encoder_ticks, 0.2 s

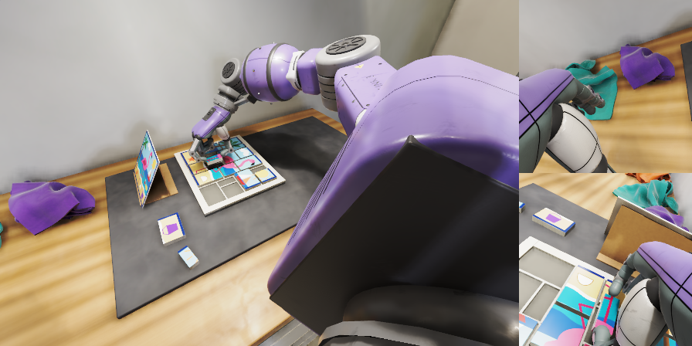R joints -43 111 58 62 145 -75 -77, 500 -432 46, -15 13 -98, 51 86 3, 24, tips 17 20 107, 17 73 108, 7 45 65, -10 42 57. L joints 121 14 -64 113 57 -115 82, 484 -31 206, 0 0 -100, -100 0 0, 96, tips 15 12 123, 21 -106 124, 4 -106 125, -13 -107 122. Torso joints 314. Base. Head -61 40. Camera 158 -74 404, 38 -67 -64, -87 -49 0
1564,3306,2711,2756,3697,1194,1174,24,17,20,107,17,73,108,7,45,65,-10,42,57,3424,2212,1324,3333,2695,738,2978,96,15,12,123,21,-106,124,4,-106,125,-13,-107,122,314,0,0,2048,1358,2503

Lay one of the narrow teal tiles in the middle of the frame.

1557,3305,2710,2757,3696,1201,1161,9,17,24,106,17,69,106,7,44,65,-10,41,58,3424,2212,1324,3332,2695,738,2978,96,15,12,123,21,-106,124,4,-106,125,-13,-107,122,314,0,0,2048,1358,2503
